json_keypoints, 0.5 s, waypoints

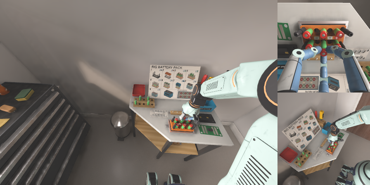R 389 -72 106, 0 1 -100, 50 87 1, 13, tips 0 -15 146, 13 7 146, -13 7 146. Base. Camera 54 215 682, 69 5 -72, 7 -100 0
{"arm": {"points": [388.7, -72.4, 226.2, 380.9, -86.2, 106.1, 397.5, -57.3, 106.3], "thumb": [0.0, -14.9, 145.9], "index": [12.6, 6.9, 146.1], "middle": [-12.9, 7.1, 146.1]}, "base": [0.0, 0.0, 0.000]}

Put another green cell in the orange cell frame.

{"arm": {"points": [388.3, -73.1, 216.5, 383.7, -81.3, 96.4, 394.0, -63.5, 96.6], "thumb": [0.0, -7.2, 142.2], "index": [2.7, 1.0, 140.4], "middle": [-2.3, 1.6, 140.3]}, "base": [0.1, 0.0, 0.000]}
